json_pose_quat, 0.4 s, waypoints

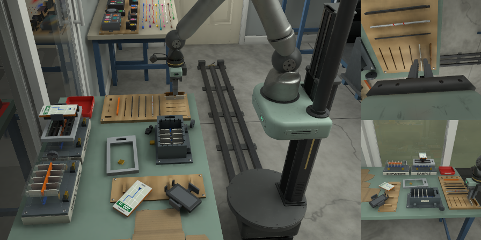R 487 -2 905, 0 0 -100, 0 -100 0, 13. Base. Camera 571 1276 1674, -7 -81 -58, -100 8 1
{"arm": {"position": [0.487, -0.002, 0.905], "rotation": [0.001, 1.000, -0.002, 0.001], "gripper": 0.013}, "base": [0.000, 0.000, 0.000]}

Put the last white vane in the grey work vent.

{"arm": {"position": [0.489, -0.003, 0.876]}}
